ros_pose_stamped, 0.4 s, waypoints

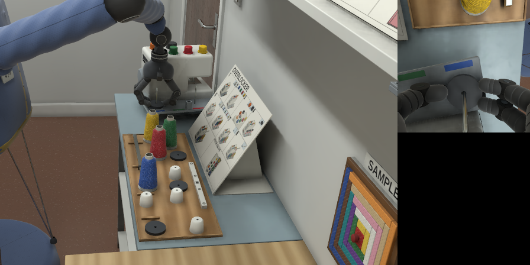R 637 124 74, -2 3 -100, -100 -9 1, 43, tips 0 -35 159, 15 30 160, -15 32 160. Base. Camera 786 -1751 905, 1 90 -45, 100 3 8
pose: {position: {x: 0.6368, y: 0.1238, z: 0.0738}, orientation: {x: -0.738, y: 0.675, z: 0.016, w: 0.005}}
gripper: {position: 0.0434}
thumb: {thumb_x: 0.0000, thumb_y: -0.0349, thumb_z: 0.1589}
index: {index_x: 0.0152, index_y: 0.0304, index_z: 0.1598}
middle: {middle_x: -0.0152, middle_y: 0.0318, middle_z: 0.1599}
base: {forward: 0.0000, left: 0.0000, turn_left: 0.000}

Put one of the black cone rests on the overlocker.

pose: {position: {x: 0.6370, y: 0.1236, z: 0.0720}, orientation: {x: -0.738, y: 0.675, z: 0.016, w: 0.005}}
gripper: {position: 0.0279}
thumb: {thumb_x: 0.0000, thumb_y: -0.0314, thumb_z: 0.1574}
index: {index_x: 0.0152, index_y: 0.0282, index_z: 0.1596}
middle: {middle_x: -0.0152, middle_y: 0.0276, middle_z: 0.1590}
base: {forward: 0.0000, left: 0.0001, turn_left: 0.000}
